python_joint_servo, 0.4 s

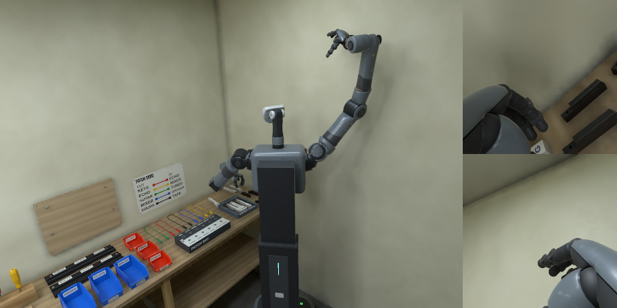R joints 155 76 -29 54 -104 102 -149, 187 -266 1941, 73 54 -42, 57 -14 81, 96, tips 17 -13 122, 29 106 123, 6 107 125, -18 107 121. L joints 13 42 -8 85 65 -61 -34, 593 369 943, 2 -3 -100, -81 59 -3, 38, tips 17 -20 124, 26 -74 125, 6 -73 125, -13 -40 67. Torso joints 815. Base. Camera -1454 -131 1916, 92 24 -32, 23 -97 -8
right.servo_j([2.707, 1.329, -0.512, 0.945, -1.821, 1.785, -2.601])
right.gripper.move(0.096)
right.move_thumb(0.017, -0.013, 0.122)
right.move_index(0.029, 0.106, 0.123)
right.move_middle(0.006, 0.107, 0.125)
right.move_ring(-0.018, 0.107, 0.121)
left.servo_j([0.232, 0.740, -0.140, 1.487, 1.131, -1.056, -0.601])
left.gripper.move(0.038)
left.move_thumb(0.017, -0.020, 0.124)
left.move_index(0.026, -0.074, 0.125)
left.move_middle(0.006, -0.073, 0.125)
left.move_ring(-0.013, -0.040, 0.067)
torso.move(0.815)
base.move(0.000, 0.000, 0.000)

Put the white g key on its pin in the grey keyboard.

right.servo_j([2.712, 1.329, -0.512, 0.944, -1.822, 1.787, -2.601])
left.servo_j([0.533, 0.652, -0.215, 0.996, 1.201, -0.997, -0.839])
left.move_index(0.026, -0.073, 0.125)
left.move_ring(-0.013, -0.040, 0.066)
